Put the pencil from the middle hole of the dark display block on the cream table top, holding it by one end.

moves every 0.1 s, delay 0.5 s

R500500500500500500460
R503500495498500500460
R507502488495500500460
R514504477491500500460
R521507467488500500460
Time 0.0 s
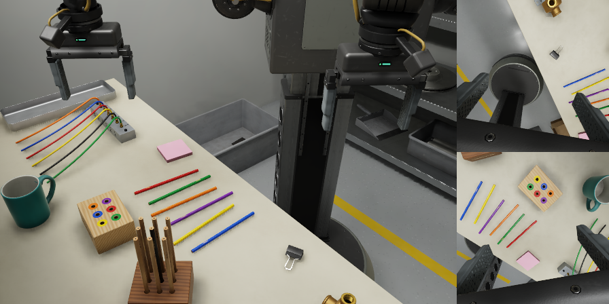C535 R439586413500600500400500500110e427502473 L553585383500600500400500500110e603493425

R526510458485500500460 L501500500
R529513452484501500460
R531515450484501499461
R531517449484500499500
R530520450484500499500
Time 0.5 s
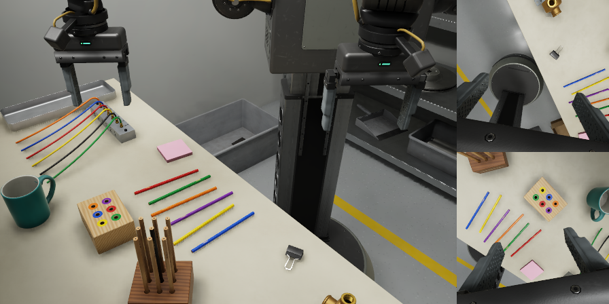C535 R444587405500599489400500500064e427504470 L552585383500600500400500500110e603493425

R530523452484500500500
R527525458486500500500
R522524465489500500500
R515520475492500499500
R510516484494500499500
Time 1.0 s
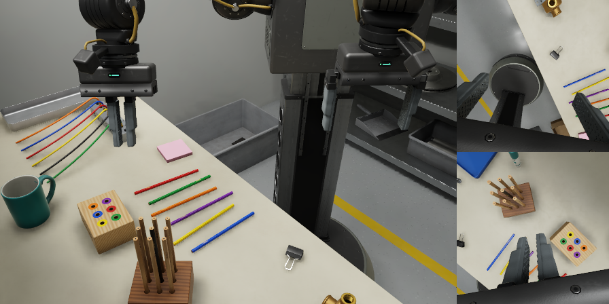C535 R457595383499594466400500501011e429506458 L553585383500600500400500500110e603493425

R506512491496500500500
R503507495
R502503497499500500500
hold
hold
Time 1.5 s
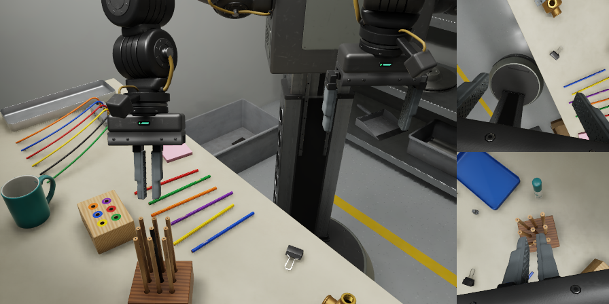C535 R468606365499586450400500501011e435511441 L553585383500600500400500500110e603493425

hold
R499502499
R498504497
R498506495
R498507494
R498508495500499500500
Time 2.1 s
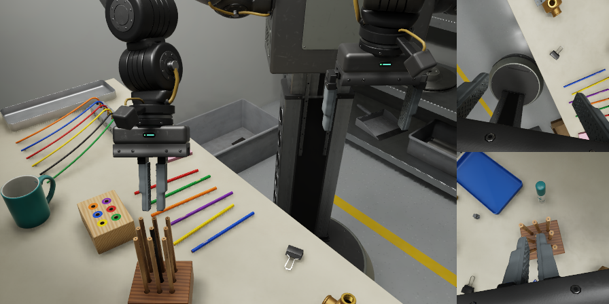C535 R469609362499585447400500502011e435514437 L553585383500600500400500500110e603493425

R499507496
R499507498
R500508499
R500511500
R500512500
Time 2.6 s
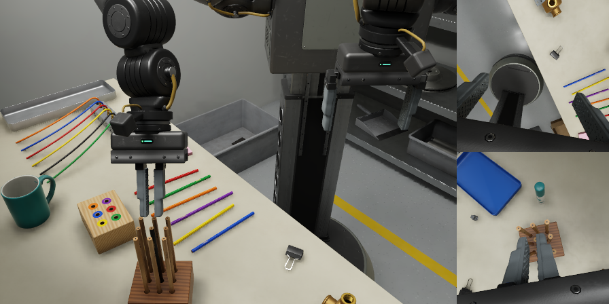C535 R468611361499585447400500502011e436516436 L553585383500600500400500500110e603493425

R500510500
R500508500
R500504500
hold
hold
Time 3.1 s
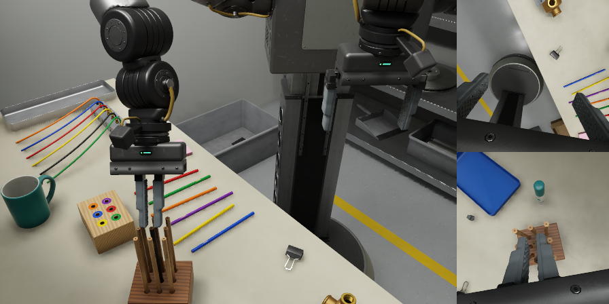C535 R467616360500585447400500501011e435519433 L553585383500600500400500500110e603493425

R501500501500500500489
hold
R500500500
hold
R500499500
R500493500
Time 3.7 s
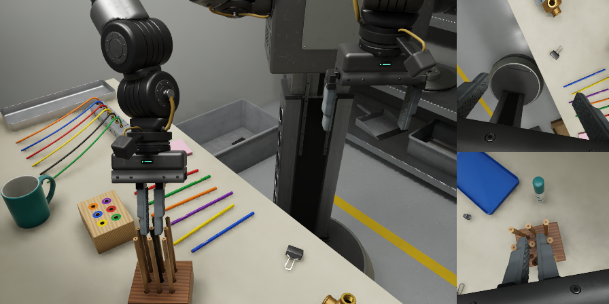C535 R467619359500585447400500501011e435520433 L553585383500600500400500500110e603493425

R500485500
R501474500
R501465500
R501455500
R500448500
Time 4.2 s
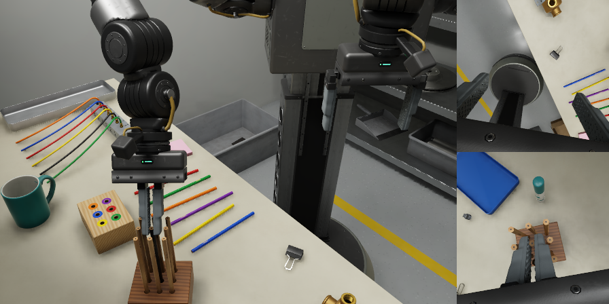C535 R467619360500585447400500501007e435520433 L553585383500600500400500500110e603493425

R500444501
R500445501
R500448500
R500454499
R500464499
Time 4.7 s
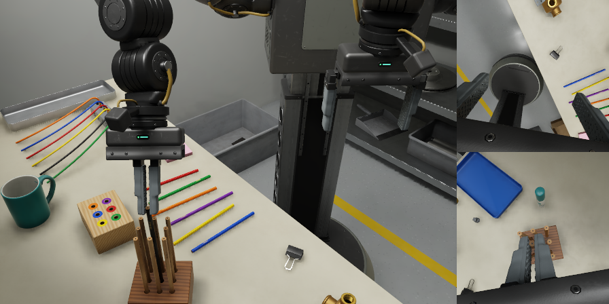C535 R467602359500585447400500501007e436510440 L553585383500600500400500500110e603493425

R500475500
R500486500
hold
hold
hold
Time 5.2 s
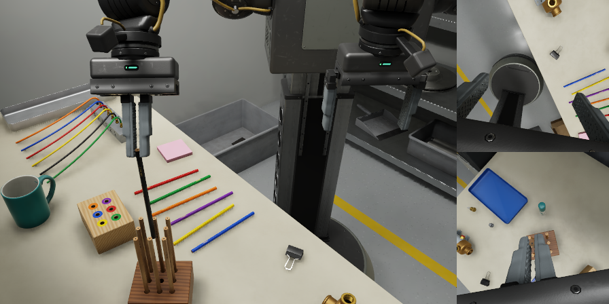C535 R467579360500585447400500501007e439500448 L553585383500600500400500500110e603493425

R497501510502501499500
R493502523505502499500
R488504536508503499500
R484507546511504498500
R481512552513504498500
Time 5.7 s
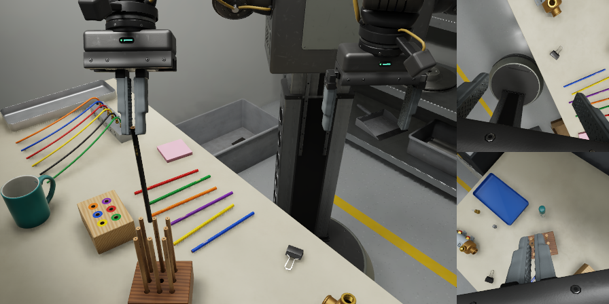C535 R467572360500585447400500501007e440497450 L553585383500600500400500500110e603493425

R480516556514505498500
R480521557514505498500
R481523557513505498500
R481525555513504498500
R481527555513504498500e479524523
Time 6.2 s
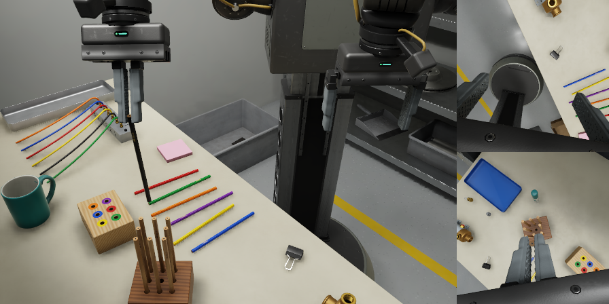C535 R463573372500590456400502505007e436497457 L553585383500600500400500500110e603493425

R482528554512504499500e480525523
R483529553512504499500e486517524
R483530552512504499500e492508525
R484531552512504498500e495506525
R484532551511504498500e494510523
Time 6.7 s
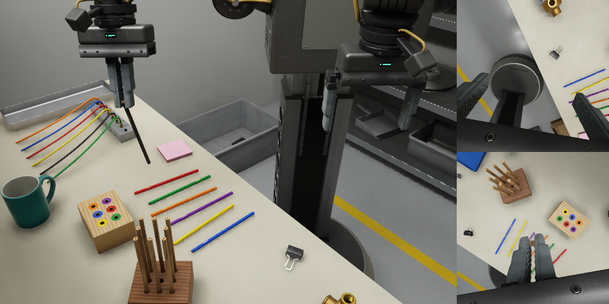C535 R453585403501598478401504514007e424507474 L553585383500600500400500500110e603493425

R484533551511504498500e497505520
R484533549511504499500e498504516
R484535549512504499500e497507512
R485536546512504499500
R485538543512504498500
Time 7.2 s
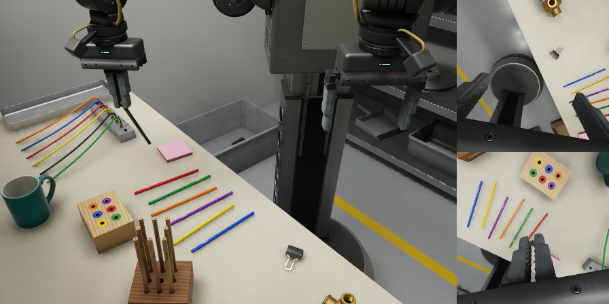C535 R445598426503600495402504520007e420512485 L553585383500600500400500500110e603493425

R486539537511503498500
R487539531510503499500
R490535520509503500500
R493532510508503499500
R495529499
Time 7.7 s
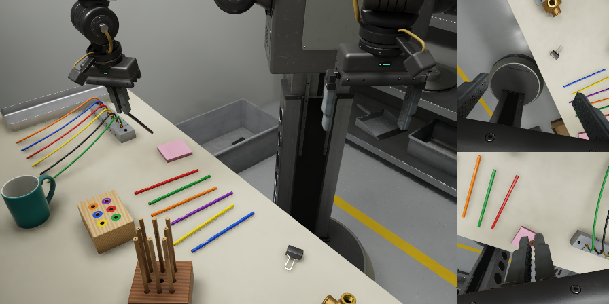C535 R438616451507599515404503528007e417517493 L553585383500600500400500500110e603493425

R496527491502501500500
R495527486
R495530485
R495535485
R496537486
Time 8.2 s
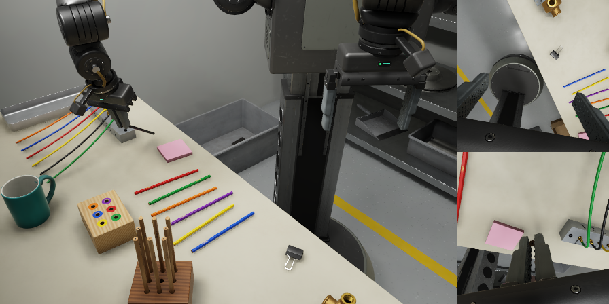C535 R432635465512595530406501534007e413529489 L553585383500600500400500500110e603493425

R497534490
R498528494
R499518497
R500511499
R500505499
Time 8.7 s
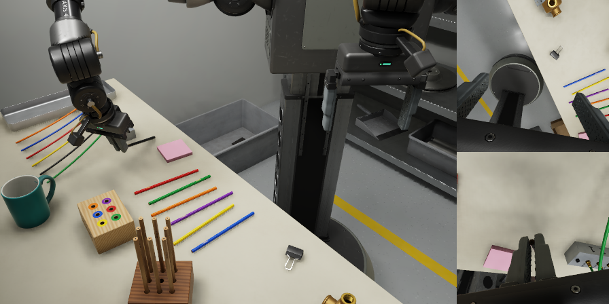C535 R429650459512594532406500535007e409548483 L553585383500600500400500500110e603493425

hold
hold
hold
R501500500500500500517
hold
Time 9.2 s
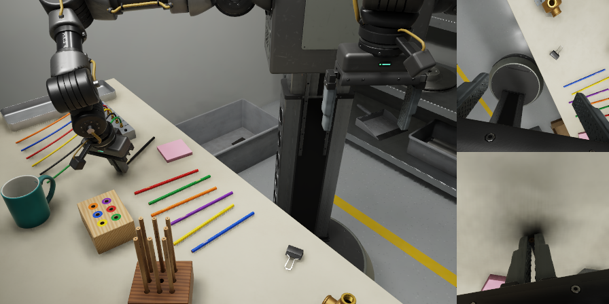C535 R428662456512594532406500535007e409563481 L553585383500600500400500500110e603493425

hold
R500499500
hold
hold
R500496500
R500491500
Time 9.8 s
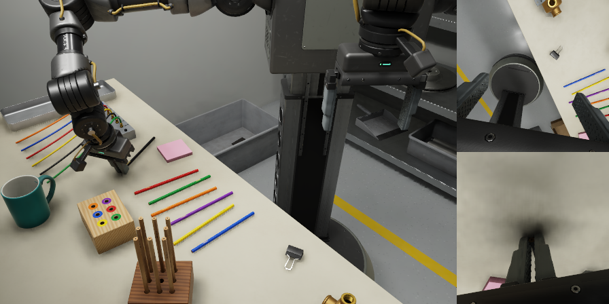C535 R429663456512594532406500535007e409563481 L553585383500600500400500500110e603493425

R500480500
R500468500
R500458500
R500454501e503454503
R501459501e506452499
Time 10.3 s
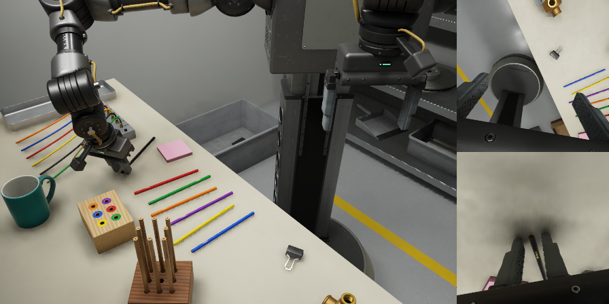C535 R429662456512594532406500535024e409562481 L553585383500600500400500500110e603493425

R501471500e507460495
R501483500e506474495
hold
hold
hold
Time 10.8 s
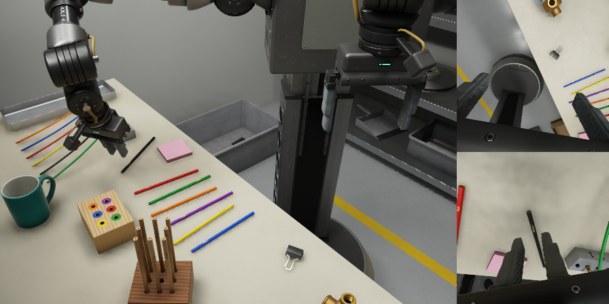C535 R428646456512594532406500535024e409547483 L553585383500600500400500500110e603493425

R500500500
hold
hold
hold
hold
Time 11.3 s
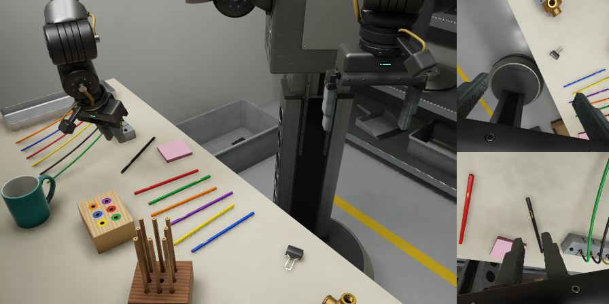C535 R428638456512594532406500535024e411535481 L553585383500600500400500500110e603493425

hold
hold
hold
hold
hold
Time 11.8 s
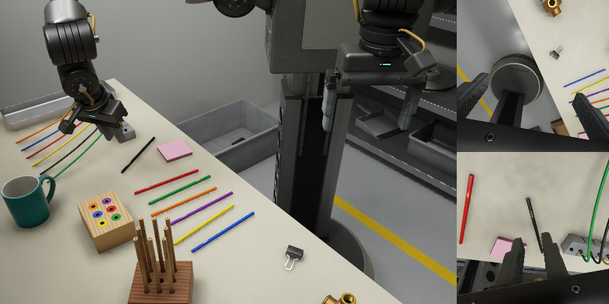C535 R428638456512594532406500535024e411535481 L553585383500600500400500500110e603493425

hold
hold
hold
hold
hold
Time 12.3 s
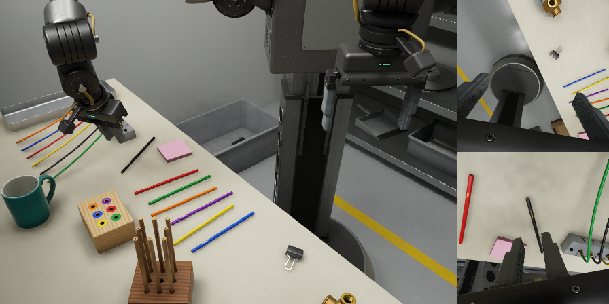C535 R428638456512594532406500535024e411535481 L553585383500600500400500500110e603493425

done
